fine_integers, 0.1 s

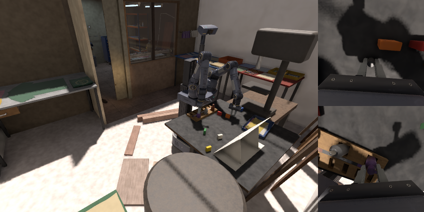R 254 -326 891, 0 0 -100, 39 -92 0, 30. L 473 -24 820, 0 0 -100, -98 -17 0, 20. Base. Camera 988 -1538 1759, -64 58 -51, 67 74 0
25400,-32619,89122,-30759,-6197,-19,2990,47277,-2437,81993,-24041,20188,-3,2021,0,0,0

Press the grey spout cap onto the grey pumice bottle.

25355,-32660,89180,-30758,-6194,10,3106,47266,-2447,81956,-24041,20184,-22,0,-15,-12,0
